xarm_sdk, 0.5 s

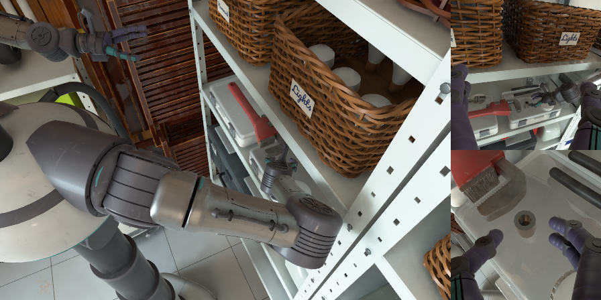R 367 -319 113, 77 5 -64, 7 -100 0, 36, tips 0 -24 96, 8 23 97, -8 23 97. L 306 -6 446, 39 -92 -7, -92 -40 4, 83, tips 0 50 96, 8 -49 97, -8 -49 97. Camera -135 -371 801, 56 24 -79, 36 -93 -3
right.set_servo_cartesian([366.6, -318.8, 113.2, 179.8, -50.2, 4.3])
right.set_gripper_position(366)
right.move_thumb(0.0, -23.8, 95.8)
right.move_index(7.6, 23.3, 96.9)
right.move_middle(-7.6, 23.4, 97.2)
left.set_servo_cartesian([305.9, -5.7, 445.8, 151.4, -85.4, -38.1])
left.set_gripper_position(850)
left.move_thumb(0.0, 50.0, 96.0)
left.move_index(7.6, -49.4, 96.7)
left.move_middle(-7.6, -49.4, 96.7)

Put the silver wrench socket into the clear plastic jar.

right.set_servo_cartesian([385.3, -315.8, 89.2, 179.7, -50.2, 4.3])
right.move_thumb(0.0, -24.0, 95.8)
right.move_index(7.6, 23.4, 96.9)
right.move_middle(-7.6, 24.0, 97.1)
